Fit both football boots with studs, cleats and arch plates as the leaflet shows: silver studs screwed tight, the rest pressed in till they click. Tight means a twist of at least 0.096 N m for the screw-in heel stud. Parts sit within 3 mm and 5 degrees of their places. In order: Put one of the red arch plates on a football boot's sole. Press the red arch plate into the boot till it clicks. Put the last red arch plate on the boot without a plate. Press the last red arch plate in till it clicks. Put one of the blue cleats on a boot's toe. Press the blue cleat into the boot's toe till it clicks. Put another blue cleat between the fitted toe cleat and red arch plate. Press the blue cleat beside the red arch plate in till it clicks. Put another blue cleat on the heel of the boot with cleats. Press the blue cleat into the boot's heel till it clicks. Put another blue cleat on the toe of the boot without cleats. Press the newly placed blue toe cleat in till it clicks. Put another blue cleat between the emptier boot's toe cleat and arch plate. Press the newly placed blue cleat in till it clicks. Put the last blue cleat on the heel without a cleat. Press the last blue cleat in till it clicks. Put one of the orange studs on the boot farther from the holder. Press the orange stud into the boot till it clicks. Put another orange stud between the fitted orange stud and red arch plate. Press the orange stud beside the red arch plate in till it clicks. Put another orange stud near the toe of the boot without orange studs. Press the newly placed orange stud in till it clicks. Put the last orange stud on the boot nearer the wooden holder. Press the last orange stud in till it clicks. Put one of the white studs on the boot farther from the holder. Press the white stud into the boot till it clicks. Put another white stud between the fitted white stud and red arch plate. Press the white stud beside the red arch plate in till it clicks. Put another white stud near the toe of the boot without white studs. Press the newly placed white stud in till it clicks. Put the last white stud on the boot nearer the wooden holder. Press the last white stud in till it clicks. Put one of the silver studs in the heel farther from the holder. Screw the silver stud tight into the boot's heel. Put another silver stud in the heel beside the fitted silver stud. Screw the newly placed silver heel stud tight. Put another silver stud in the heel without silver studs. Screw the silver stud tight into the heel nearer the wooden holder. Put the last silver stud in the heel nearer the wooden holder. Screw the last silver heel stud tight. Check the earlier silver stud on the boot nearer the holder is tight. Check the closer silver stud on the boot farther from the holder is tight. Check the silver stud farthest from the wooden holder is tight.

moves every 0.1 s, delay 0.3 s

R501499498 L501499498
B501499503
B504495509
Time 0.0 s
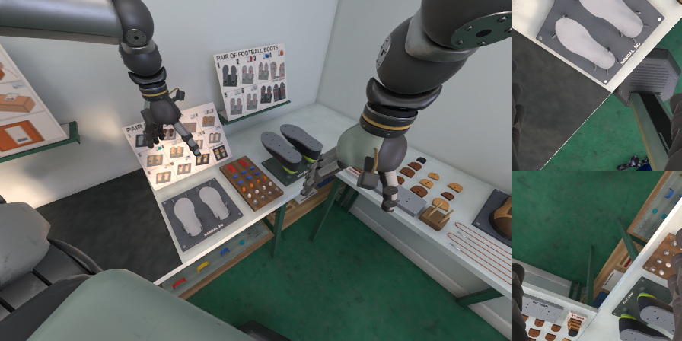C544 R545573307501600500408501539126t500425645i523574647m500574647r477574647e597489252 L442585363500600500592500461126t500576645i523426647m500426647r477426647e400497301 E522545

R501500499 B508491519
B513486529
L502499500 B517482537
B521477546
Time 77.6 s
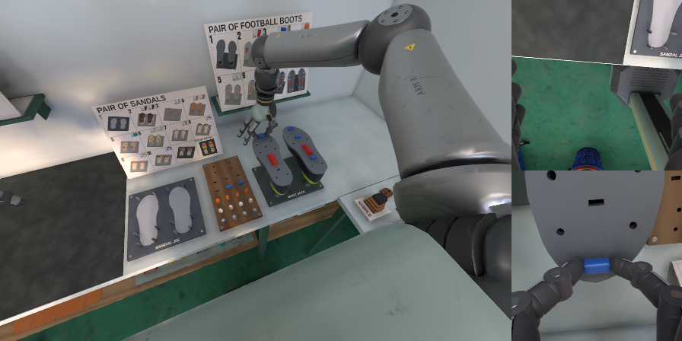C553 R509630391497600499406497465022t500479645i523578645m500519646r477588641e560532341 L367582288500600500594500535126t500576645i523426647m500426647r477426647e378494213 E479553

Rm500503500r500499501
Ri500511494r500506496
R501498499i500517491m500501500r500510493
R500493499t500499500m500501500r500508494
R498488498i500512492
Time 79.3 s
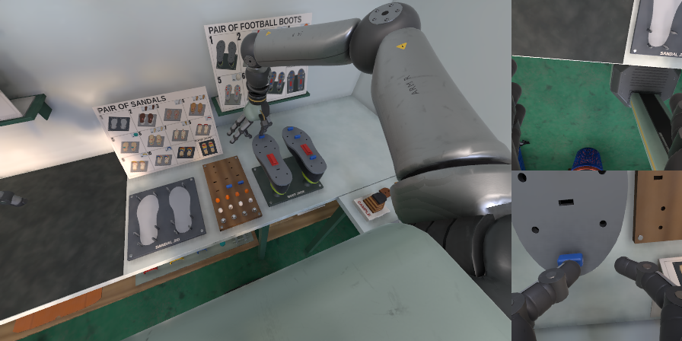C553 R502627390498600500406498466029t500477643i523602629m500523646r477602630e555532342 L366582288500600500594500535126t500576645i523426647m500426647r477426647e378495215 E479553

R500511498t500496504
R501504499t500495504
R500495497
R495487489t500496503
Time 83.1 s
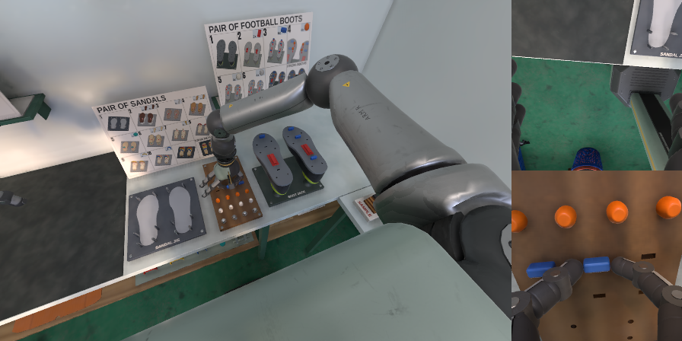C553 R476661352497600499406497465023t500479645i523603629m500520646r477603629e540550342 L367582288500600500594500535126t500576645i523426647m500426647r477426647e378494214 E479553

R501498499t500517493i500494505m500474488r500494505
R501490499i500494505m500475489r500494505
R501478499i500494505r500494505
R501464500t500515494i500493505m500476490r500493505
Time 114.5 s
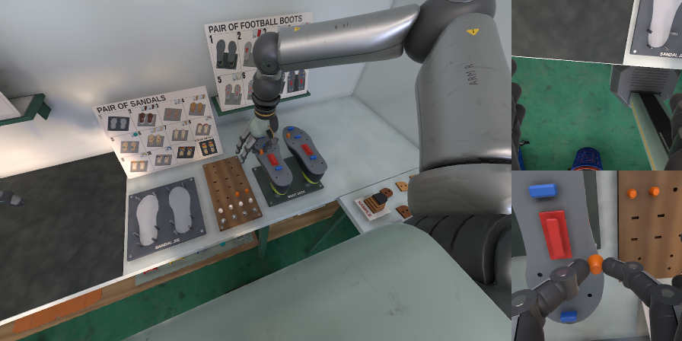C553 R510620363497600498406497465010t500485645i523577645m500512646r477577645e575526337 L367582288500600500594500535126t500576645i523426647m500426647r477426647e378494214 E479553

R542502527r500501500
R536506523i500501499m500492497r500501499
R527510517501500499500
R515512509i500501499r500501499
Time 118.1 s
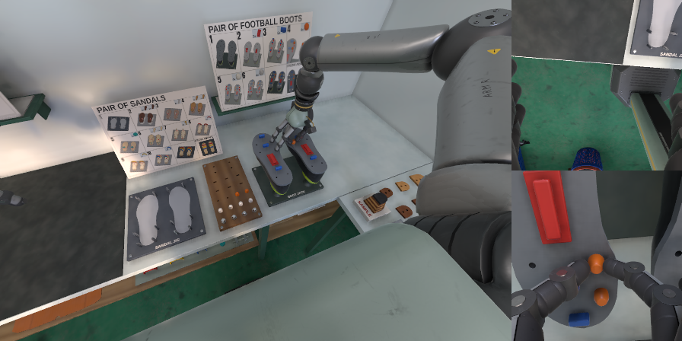C553 R539629383498600499406497465011t500485644i523583643m500513646r477582643e590532333 L366582288500600500594500535126t500576645i523426647m500426647r477426647e378494214 E479553

Rt500495501i500513491r500513491
R500498499t500499501i500512491m500502501r500513491e497495500
R500493499i500508493r500510493e497494500
R498487498t500501500i500506495
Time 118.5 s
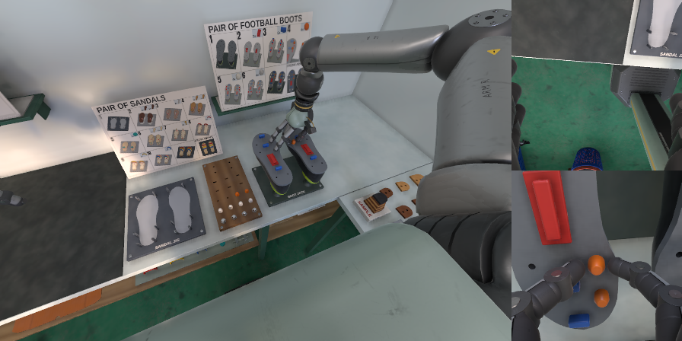C553 R539629383498600499406497465020t500480644i523588640m500518646r477587640e590532333 L366582288500600500594500535126t500576645i523426647m500426647r477426647e378494214 E479553

R493488496m500499500r500503498
R488493494
R489497495i500501499
R493500497
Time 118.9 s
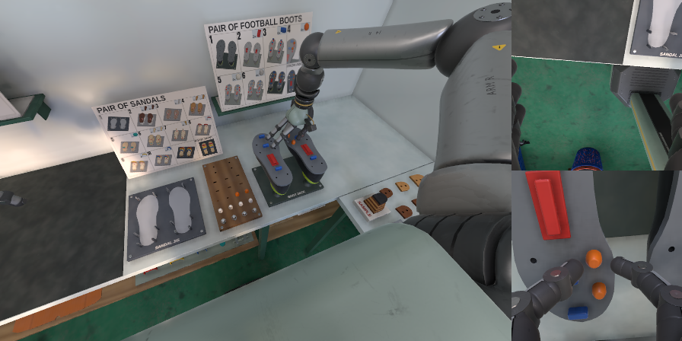C553 R538626382497600499406497465023t500479645i523601630m500520647r477601631e589530333 L366582288500600500594500535126t500576645i523426647m500426647r477426647e378494214 E479553

R497505498
R500509498
R501511499
R501514499
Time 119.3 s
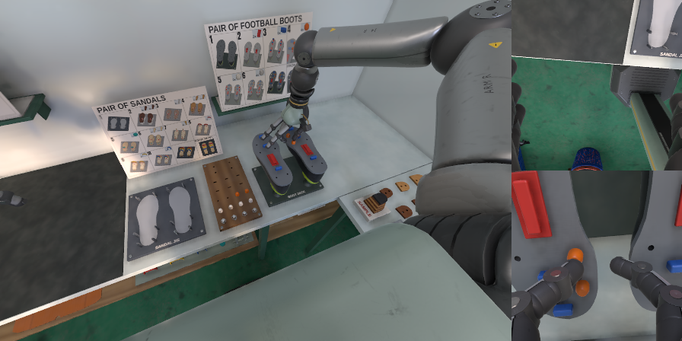C553 R534626381498600499406497465023t500479645i523602629m500519647r477602629e588529334 L367582288500600500594500535126t500576645i523426647m500426647r477426647e378494214 E479553

R500514499t500498502
Rt500497503
Rt500496503
hold
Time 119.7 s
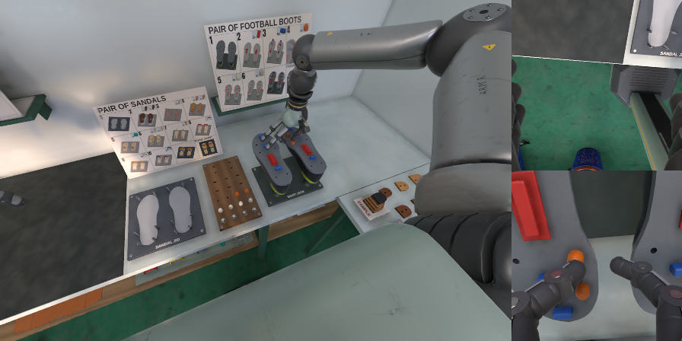C553 R534627382499600500406499465021t500481643i523602629m500519647r477602629e587531335 L366582288500600500594500535126t500576645i523426647m500426647r477426647e378495215 E479553

R501512499t500496504
R501504499t500495504
R499495497
R490487491
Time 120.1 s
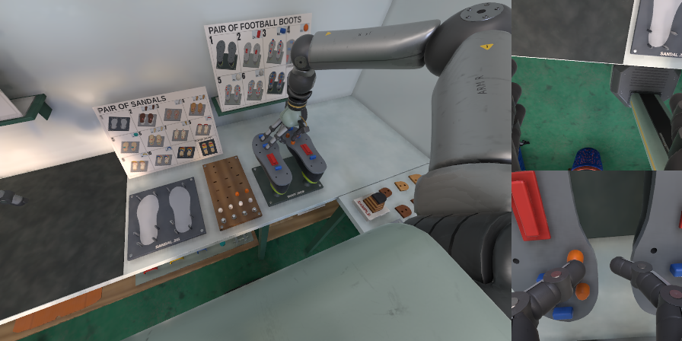C553 R534627382499600500406500465021t500481643i523602629m500519647r477602629e586531336 L366582288500600500594500535126t500576645i523426647m500426647r477426647e378495216 E479553

R480481482t500499501e497489498
R469484473t500502499e489489501
R461491467e483495505
R457497467t500502498e478498507
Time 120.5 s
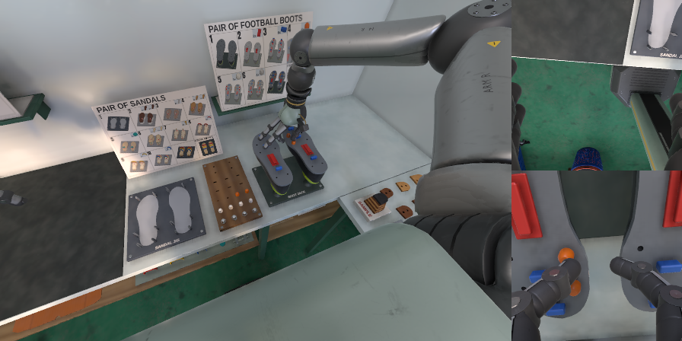C553 R531623378498600499406498465026t500476647i523602629m500519647r477602629e586529333 L366582288500600500594500535126t500576645i523426647m500426647r477426647e378494213 E479553

R458500468e475497507
R458501468e472498507
R459502468499500501500e470500507
R459507467e467503507
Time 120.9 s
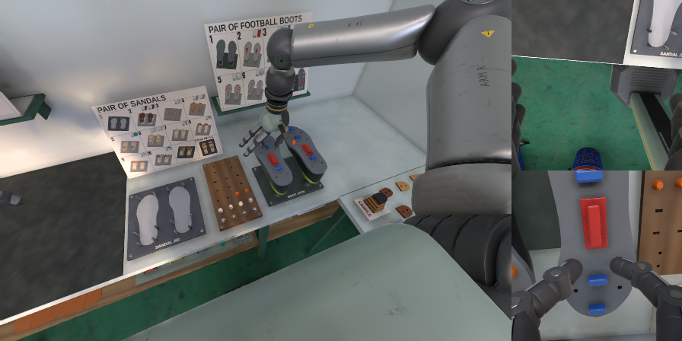C553 R514620366498600500406498465023t500479645i523602629m500519647r477602629e580526336 L366582288500600500594500535126t500576645i523426647m500426647r477426647e378494214 E479553

R461513468
R466525472
R473536478
R483544486
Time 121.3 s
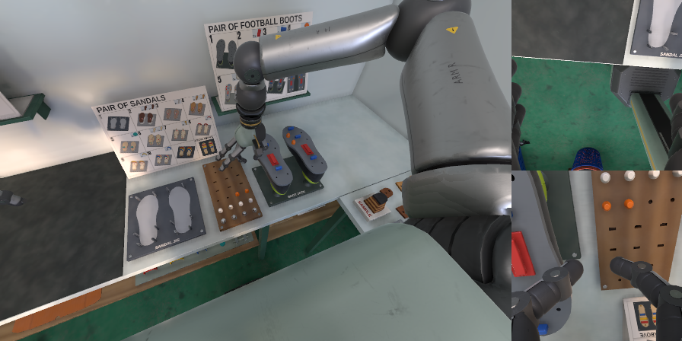C553 R497622353498600499406497465023t500479645i523602629m500519647r477602629e567525338 L367582288500600500594500535126t500576645i523426647m500426647r477426647e378494214 E479553

R491548492e480527505
R498544496
R501538498
R502528499
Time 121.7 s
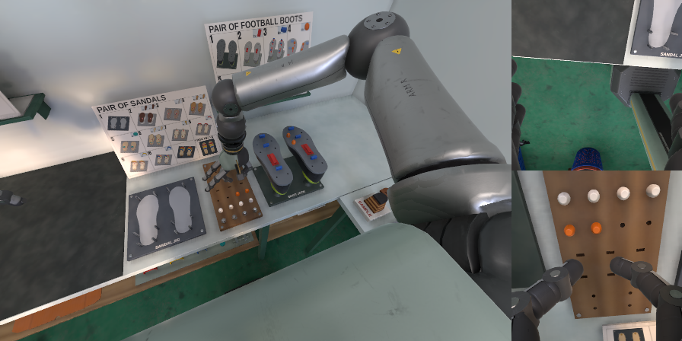C553 R485639344498600498406498465023t500479645i523602629m500519647r477602629e554535342 L367582288500600500594500535126t500576645i523426647m500426647r477426647e379494214 E479553

R501518500
R501509500
hold
hold
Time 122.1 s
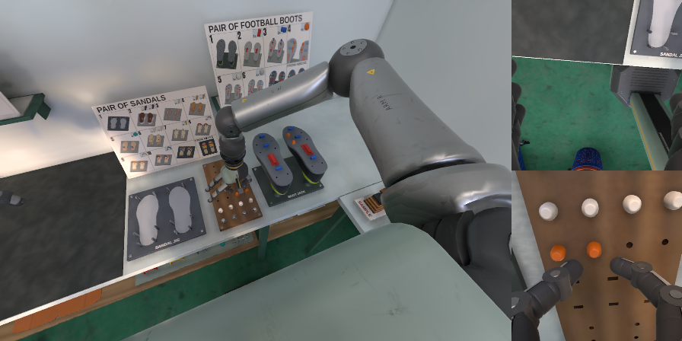C553 R484654343498600498406497465023t500479645i523602629m500519647r477602629e550544343 L367582288500600500594500535126t500576645i523426647m500426647r477426647e378494214 E479553

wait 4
R502499500
hold
hold
hold
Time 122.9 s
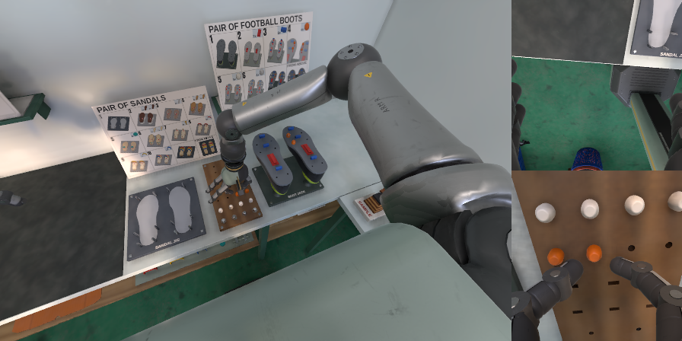C553 R484656343497600499406497465023t500479645i523602629m500519647r477602629e549546343 L367582288500600500594500535126t500576645i523426647m500426647r477426647e378494214 E479553

R501506499
R501512499
R502513499
R502510499
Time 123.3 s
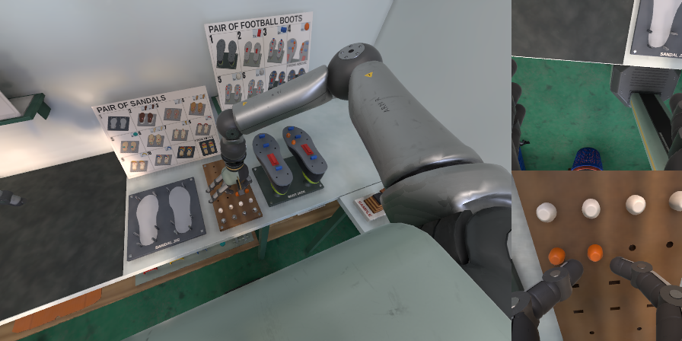C553 R484656343497600499406497465023t500479645i523602629m500519647r477602629e550546343 L367582288500600500594500535126t500576645i523426647m500426647r477426647e378494214 E479553

R501505499
hold
hold
hold
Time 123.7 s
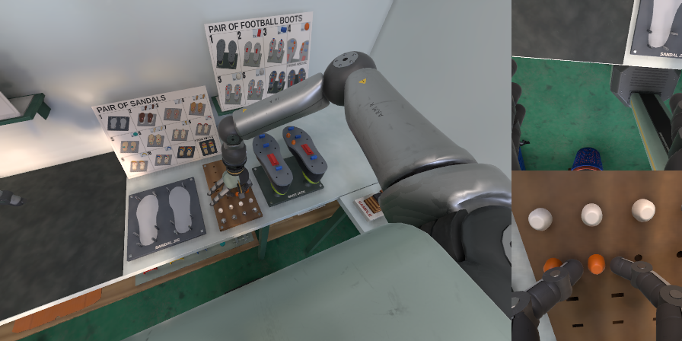C553 R484661343497600499406497465023t500479645i523602629m500519647r477602629e549549343 L367582288500600500594500535126t500576645i523426647m500426647r477426647e378494214 E479553

Rt500503501m500496500
Rt500504501m500494500
Rt500504500
Rt500506500m500494500
Rt500506500
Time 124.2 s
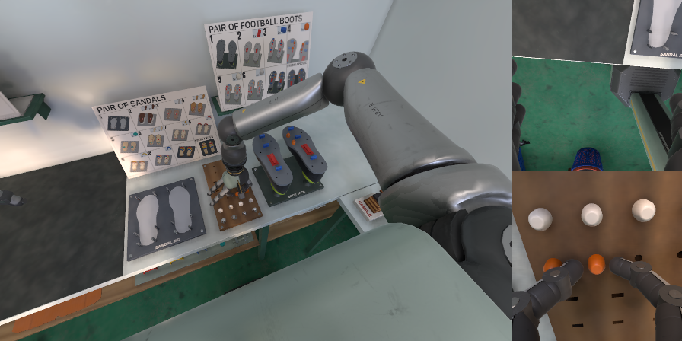C553 R484661343498600499406497465022t500479645i523602629m500519647r477602629e549549343 L367582288500600500594500535126t500576645i523426647m500426647r477426647e378494214 E479553

Rt500506500m500499500
Rt500503499m500494498
Rt500507497i500497503m500486494r500496504
R501497499t500510495i500494505m500481491r500494505
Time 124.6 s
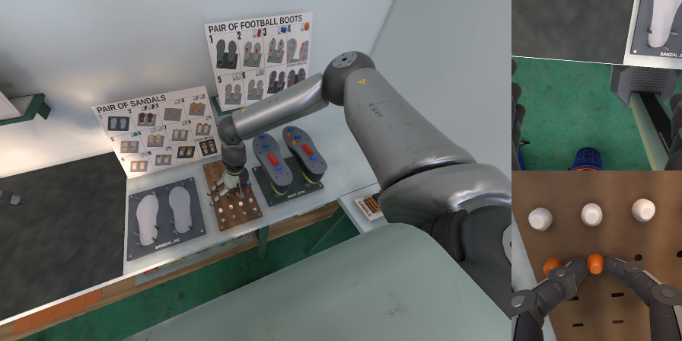C553 R484661343498600499406498465013t500483646i523602629m500513647r477602629e548549343 L367582288500600500594500535126t500576645i523426647m500426647r477426647e378494214 E479553

R501487499t500508496i500494505m500485493r500494505
R501472499t500509497i500494505m500487495r500494505e503483499
R501458499t500509497i500494505r500494505e505472498
R502450501i500493505r500493505
R505447503i500493505r500497502
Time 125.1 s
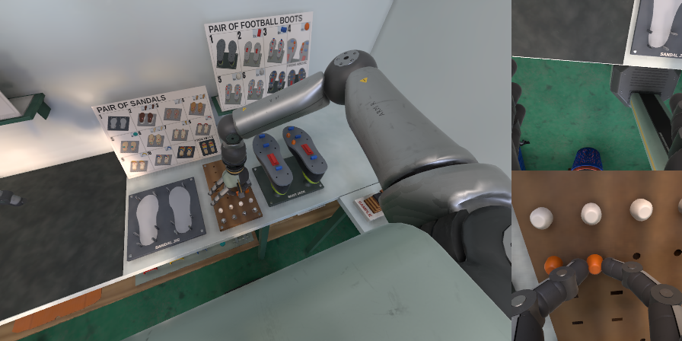C553 R484659343497600499406497465009t500484645i523598633m500511646r477597634e549548343 L367582288500600500594500535126t500576645i523426647m500426647r477426647e378494214 E479553

R510449509
R516454518i500496502r500499501
R522461528r500497502e520478494
R528474535i500498501r500497502e520483494
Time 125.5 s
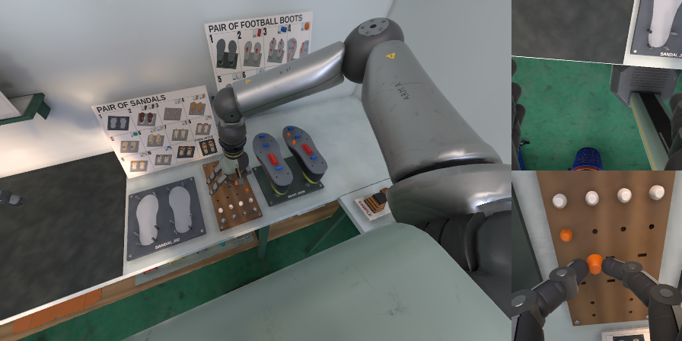C553 R485641344497600499406497465010t500484645i523592638m500512647r477591639e554535342 L367582288500600500594500535126t500576645i523426647m500426647r477426647e379494214 E479553

R533484540i500496502r500499500
R535493543i500495503r500499500
R535498543r500498501
R535500543i500496502r500495503
